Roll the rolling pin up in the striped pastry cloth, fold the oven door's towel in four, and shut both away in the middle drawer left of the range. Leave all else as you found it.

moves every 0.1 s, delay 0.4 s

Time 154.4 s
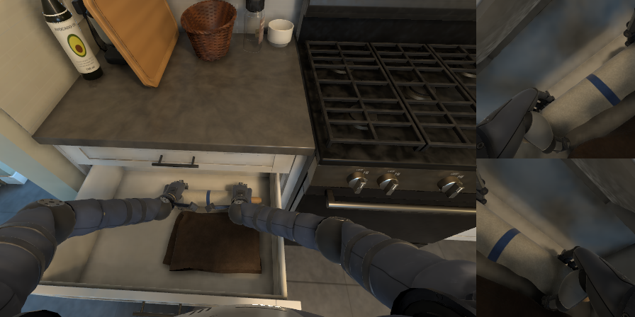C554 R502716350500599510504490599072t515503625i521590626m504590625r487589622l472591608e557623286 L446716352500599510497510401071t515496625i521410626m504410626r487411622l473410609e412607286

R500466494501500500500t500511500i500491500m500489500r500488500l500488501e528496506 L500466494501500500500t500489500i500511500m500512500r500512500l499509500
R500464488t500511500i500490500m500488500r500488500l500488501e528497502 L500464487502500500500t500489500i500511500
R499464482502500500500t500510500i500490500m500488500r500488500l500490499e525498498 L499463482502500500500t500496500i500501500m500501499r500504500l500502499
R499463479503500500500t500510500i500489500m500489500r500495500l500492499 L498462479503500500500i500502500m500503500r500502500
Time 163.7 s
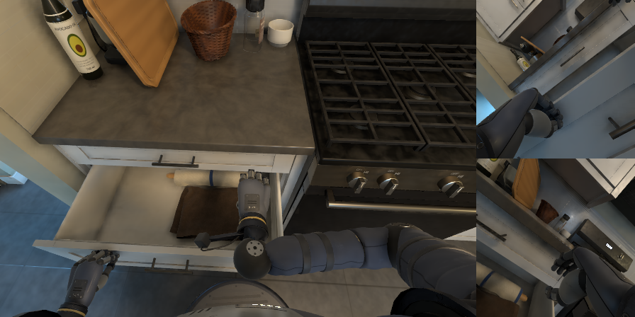C554 R509640324502582557503443582032t515523625i521570625m504570625r487571622l472573609e588620282 L414675289502578562497562422000t515460625i521449626m504454624r487449622l473447609e372585241

L502500547502500500500
L502499547502500500500e507507519
L502499547503500500500
L501499545
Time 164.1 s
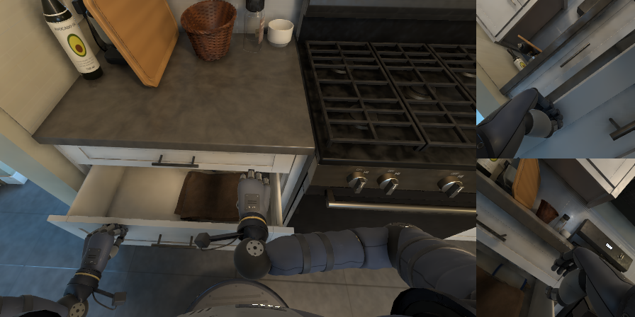C554 R509640324502582557503443582032t515523625i521570625m504570625r487571622l472573609e588620282 L415675308502576565497565424000t515460625i521449626m504454624r487449622l473447609e373587246

L501499542502500499500
L501499539503500500500
L501499536
L501499533502499500500
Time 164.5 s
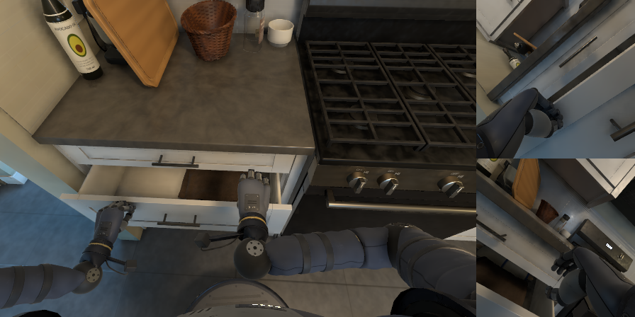C554 R509640324502582557503443582032t515523625i521570625m504570625r487571622l472573609e588620282 L416675327502574567497567426000t515460625i521449626m504454623r487449622l473447609e376590253

L501499529e509505516
L501499526502500500500
L501499523
L500498521
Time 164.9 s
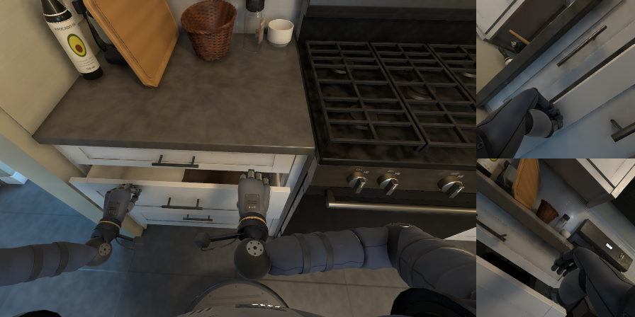C554 R509640324502582557503443582032t515523625i521570625m504570625r487571622l472573609e588620282 L416675341502572569497569428000t515460625i521449626m504454624r487449622l473447609e380594259

L500498518
L500498516
L500499511
hold
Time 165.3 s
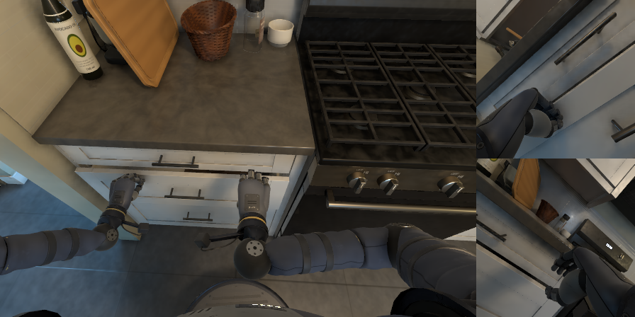C554 R509640324502582557503443582032t515523625i521570625m504570625r487571622l472573609e588620282 L416676350502571570497570429000t515460625i521450626m504454624r487449622l473447609e383595264

hold
hold
hold
hold
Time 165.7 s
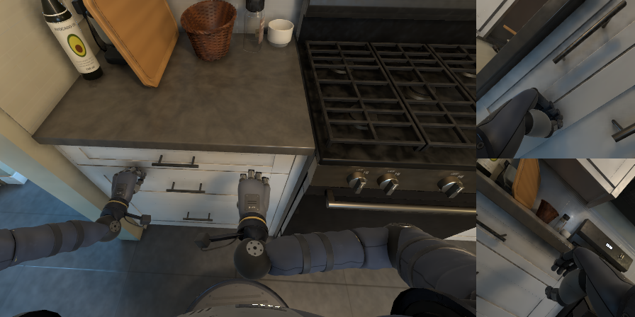C554 R509640324502582557503443582032t515523625i521570625m504570625r487571622l472573609e588620282 L416675354502571571497571429000t515459625i521449626m504451625r487449622l473447609e384596265

hold
hold
hold
hold
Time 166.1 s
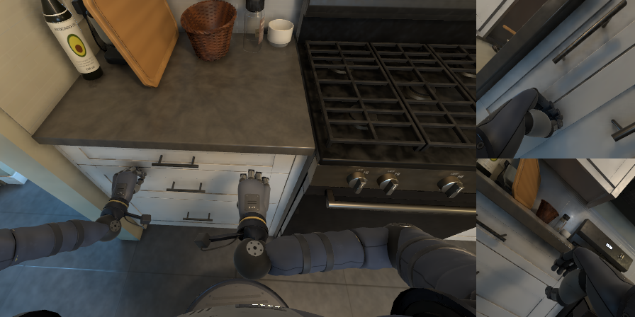C554 R509640324502582557503443582032t515523625i521570625m504570625r487571622l472573609e588620282 L416675354502571571497571429000t515459625i521449626m504451625r487449622l473447609e384596265

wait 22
L499495478t500498499i500501499m500498500r500498500l499498500
L498490456t500505500i500492501m500490501r500492500l499494500
L497488447t500514500i500485500m500485501r500484501l500488500e481484475
L498489452t500516500i500485500m500483500r501488500l500486500e484484479
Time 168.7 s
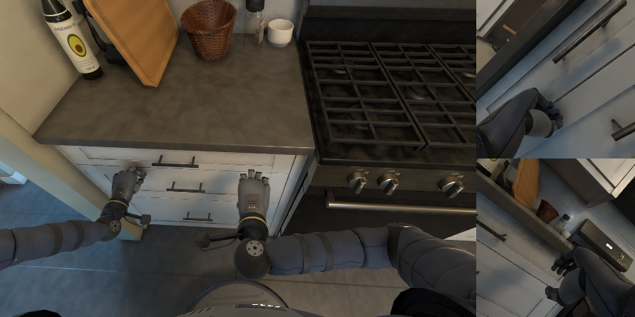C554 R509640324502582557503443582032t515523625i521570625m504570625r487571622l472573609e588620282 L416675354502571571497571429000t515459625i521449626m504451625r487449622l473447609e384596265

L499494471t500512500i500488499m500488500r500492499
L500498490r500494499l500492500
hold
hold
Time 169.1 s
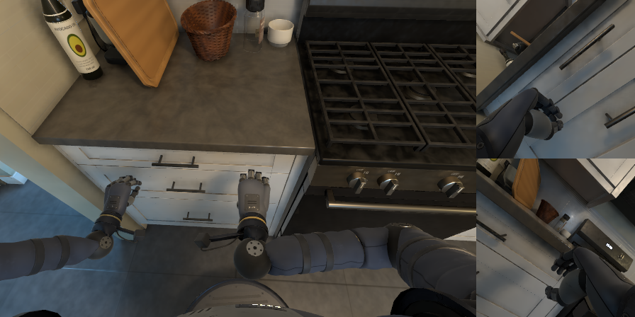C554 R509640324502582557503443582032t515523625i521570625m504570625r487571622l472573609e588620282 L416671337502571571498571429014t515468625i521439626m504439626r487437622l472438609e377590256

hold
hold
hold
hold
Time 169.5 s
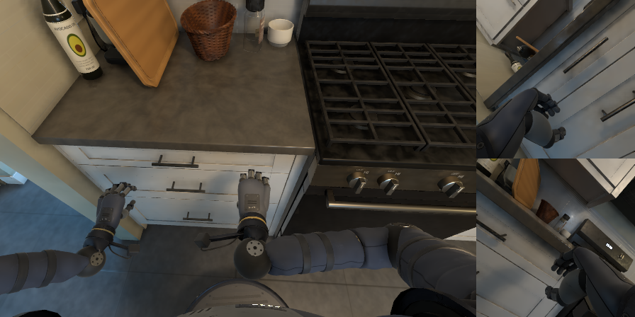C554 R509640324502582557503443582032t515523625i521570625m504570625r487571622l472573609e588620282 L415670332502571571497571429031t515476624i521430625m504430626r488430621l472428609e376589254

hold
hold
hold
hold
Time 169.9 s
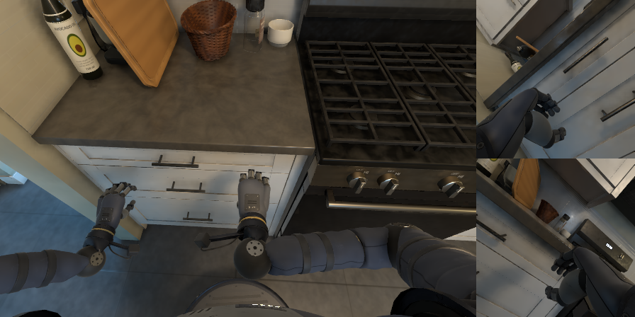C554 R509640324502582557503443582032t515523625i521570625m504570625r487571622l472573609e588620282 L415670332502571571497571429032t515476624i521430625m504430626r488430621l472428609e376589254

hold
hold
hold
hold
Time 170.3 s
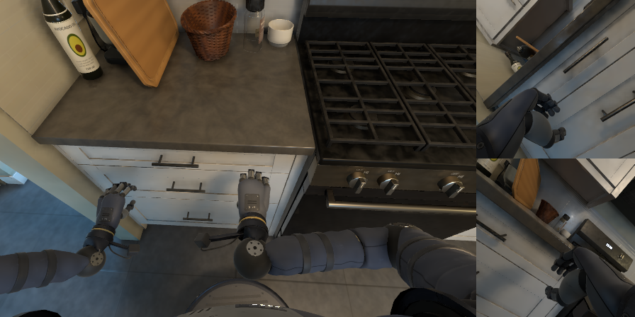C554 R509640324502582557503443582032t515523625i521570625m504570625r487571622l472573609e588620282 L415670332502571571497571429032t515476624i521430625m504430626r488430621l472428609e376589254

done
